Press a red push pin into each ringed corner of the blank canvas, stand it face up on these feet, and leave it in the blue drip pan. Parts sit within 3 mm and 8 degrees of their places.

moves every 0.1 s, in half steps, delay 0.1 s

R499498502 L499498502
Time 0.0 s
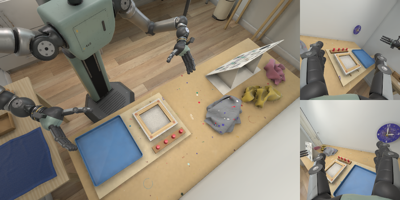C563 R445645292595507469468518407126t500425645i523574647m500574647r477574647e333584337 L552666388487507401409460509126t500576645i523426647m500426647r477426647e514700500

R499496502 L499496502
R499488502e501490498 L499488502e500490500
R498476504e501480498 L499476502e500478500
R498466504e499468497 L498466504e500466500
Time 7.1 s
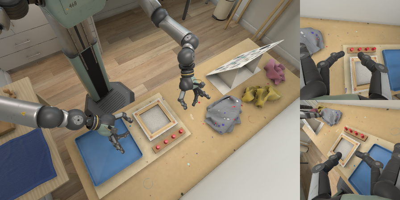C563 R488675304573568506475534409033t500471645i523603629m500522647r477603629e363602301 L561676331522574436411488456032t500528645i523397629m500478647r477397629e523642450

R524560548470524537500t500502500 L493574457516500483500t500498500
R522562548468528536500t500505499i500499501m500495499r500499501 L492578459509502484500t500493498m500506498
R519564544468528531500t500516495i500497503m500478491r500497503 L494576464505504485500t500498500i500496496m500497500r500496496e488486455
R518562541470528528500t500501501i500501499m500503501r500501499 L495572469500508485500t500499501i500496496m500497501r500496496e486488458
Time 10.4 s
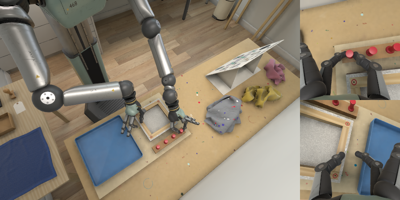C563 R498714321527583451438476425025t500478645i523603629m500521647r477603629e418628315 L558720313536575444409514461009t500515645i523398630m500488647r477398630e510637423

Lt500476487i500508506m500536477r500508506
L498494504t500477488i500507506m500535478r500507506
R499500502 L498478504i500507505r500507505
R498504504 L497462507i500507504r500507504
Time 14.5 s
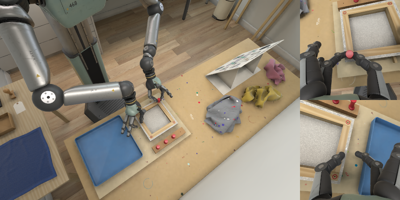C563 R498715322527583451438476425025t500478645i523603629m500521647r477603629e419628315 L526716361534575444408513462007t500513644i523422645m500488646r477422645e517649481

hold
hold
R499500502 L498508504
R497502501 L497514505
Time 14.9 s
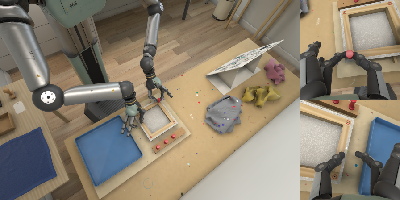C563 R498716322527583451438476425025t500478645i523603629m500521647r477603629e419628315 L526716361534575444408513462007t500513644i523422645m500488646r477422645e517650481

R497504501 L497516505502500501500
Rt500499499 L497520505
R498504499 L497524505504502500500
R498504499t500498500 L497524505m500537477
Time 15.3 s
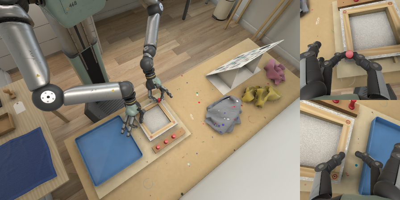C563 R498716322527583451438476425025t500478645i523603629m500521647r477603629e419628315 L526717361534575443408513462007t500513644i523422645m500488646r477422645e517650481

R498504499501500503500 L498524508504500502500
R498506499 L498526510t500477487
hold
hold
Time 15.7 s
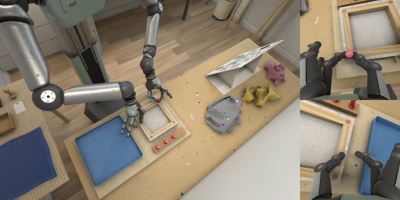C563 R498716322526583451438476425025t500478644i523603629m500521647r477603629e419628315 L526718361534575443408512462007t500512644i523422645m500488646r477422645e517650481

Lt500476487m500539475
Rt500497502 Lt500475487m500540474
Lt500475486m500540473
hold
Rt500496502 Lt500481491m500532482
R498500499 L498518508t500493497m500512495
R500494500498502499500 L497510505t500501500m500501500
L499502502500500500500m500500501
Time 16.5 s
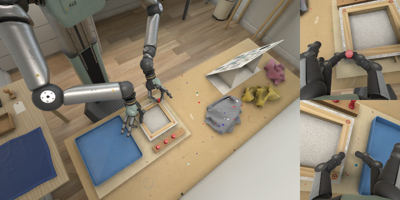C563 R498716322526583451438476425025t500478645i523603629m500521647r477603629e419628315 L526718361534575444408513462008t500513643i523422645m500487646r477422645e517650480

R500496500500500500500t500497501 L499496502t500501500m500501500
L499494502t500501500m500501499
Rt500499500 Lt500503500m500499499
Rt500502499 Lt500507500i500492496m500493499r500492496
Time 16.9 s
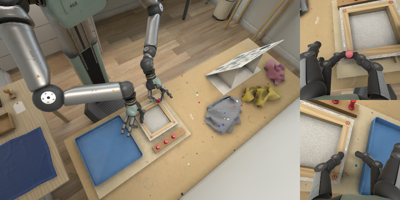C563 R498716321526583451438476426028t500475646i523603629m500521647r477603629e419628315 L526717361534575444408513462012t500515644i523422645m500485647r477422645e517650481

L496494500t500509501i500486493m500492500r500486493
L497474501t500506501i500486492m500495500r500486492e509492500
L500452496t500503501i500487491r500487491e513490500
L508446473498502499500i500489491r500489491
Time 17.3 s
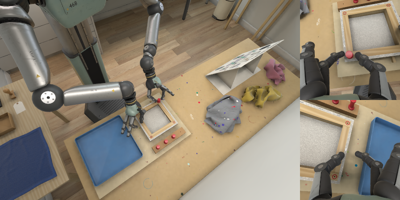C563 R498715321527583451438476426026t500477645i523603629m500521647r477603629e419628315 L526713361534575443408513462026t500522644i523408638m500479646r477408638e517649481

L518458447i500491493r500491493
L527478422499502497500
L532496407499504497500e497500411
R497500501 L534502401498504499500e498494404
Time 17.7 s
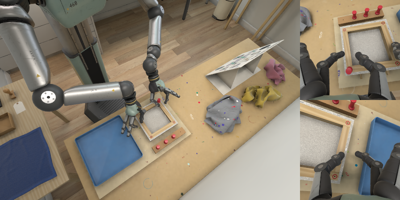C563 R498715322526583451438476426026t500477645i523603629m500521647r477603629e419628315 L531707347534574442408513464027t500523645i523398629m500479646r477398629e518650473

L535502400496504498500e495488401
L534504403496504498500e491484399
L534504403496504498500e489476396
L532504407496504498500e483470393
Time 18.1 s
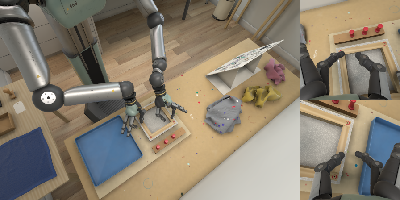C563 R498716321526583451438476426026t500477645i523603629m500521647r477603629e419628315 L539708325532573440407513466027t500523645i523398629m500479646r477398629e517647451

L530502410497504497500e479462393
L525502428499504497500
L517500453
L510498478498500499500
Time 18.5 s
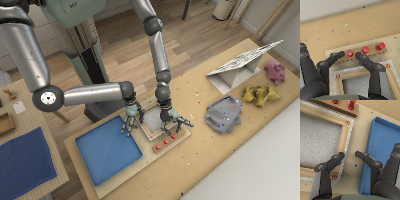C563 R498716321527583451438476426026t500477645i523603629m500521647r477603629e418628315 L545709307531572438406514469027t500523645i523398629m500479646r477398629e513640430

hold
hold
hold
hold
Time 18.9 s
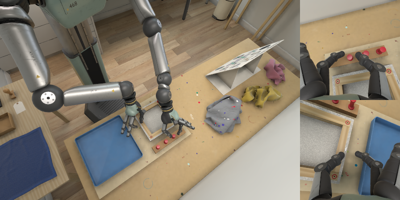C563 R498716322527583451438476426026t500477645i523603629m500521647r477603629e418628315 L546709305532571438406514469027t500523645i523398629m500479646r477398629e511638426

hold
hold
hold
L497496505
hold
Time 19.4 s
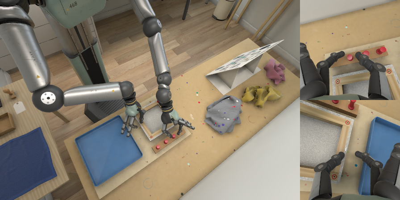C563 R498716321527583451438476426026t500477645i523603629m500521647r477603629e418628315 L546709305532571438406514469027t500523645i523398629m500479646r477398629e511638426

hold
hold
L502516505500502500500
L505532509
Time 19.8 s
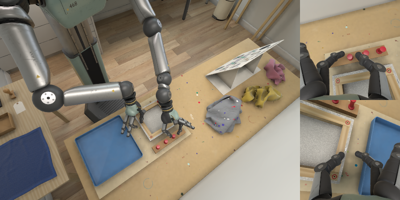C563 R498716321527583451438476426026t500477645i523603629m500521647r477603629e418628315 L546709305531571437406514469027t500523645i523398629m500479646r477398629e512638426

L502538510
L501534507t500499500m500501500
R499498502 L498528504t500496500m500504500
L498522504t500496500
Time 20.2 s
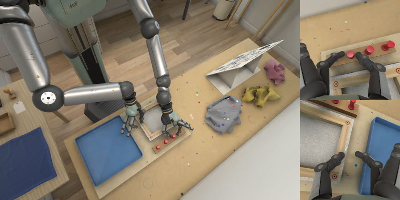C563 R498716321527583451438476426026t500477645i523603629m500521647r477603629e418628315 L547718306531572437406514470026t500522645i523398629m500479646r477398629e509639423

L498510504t500496500m500504500
L500502504t500496500m500504500
Lt500496500m500504500
Lt500496500m500504500
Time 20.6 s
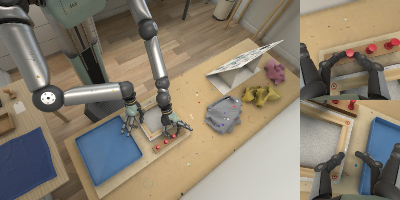C563 R498716321527583451438476426026t500477645i523603629m500521647r477603629e418628315 L546720306531571437406514470016t500518645i523398629m500484646r477398629e506638421

Lt500496500m500504500
Lt500496500m500504500
Lt500494498i500501501m500510496r500501501
L498496504t500481490i500504504m500530483r500504504
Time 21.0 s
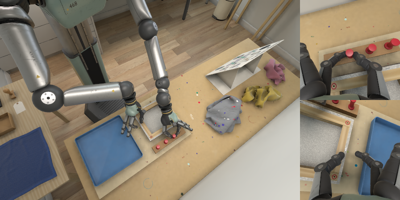C563 R498716321527583451438476426026t500477645i523603629m500521647r477603629e418628315 L546720306531571437406514470011t500515645i523398629m500486647r477398629e506638421

L498494504t500472483i500506505m500542470r500506505
L498480504t500474484i500507505m500538474r500507505
L499464506500502500500t500474485i500508506m500538474r500508506
L503456521500508500500m500539474e541502541
